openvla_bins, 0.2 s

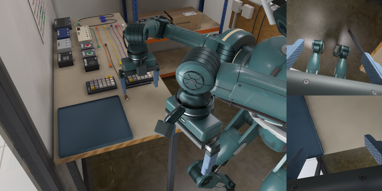R -11 -32 840, 5 77 64, 96 -22 19, 110. L 98 118 506, 4 77 64, -53 -53 67, 110. Base. Camera 1465, -4 -77 -64

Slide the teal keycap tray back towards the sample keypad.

done
